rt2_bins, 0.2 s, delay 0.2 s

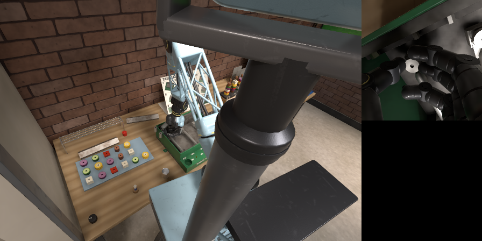R 613 -60 52, 4 13 -99, -30 -95 -13, 18, tips 0 -38 176, 30 -11 160, 0 4 170, -30 -19 145. Base. Camera -126 310 947, 63 -37 -68, -43 -90 9

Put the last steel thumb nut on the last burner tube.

0 128 128 128 128 128 128 183 128 113 130 128 127 126 128 134 132 128 128 128 128 128 128
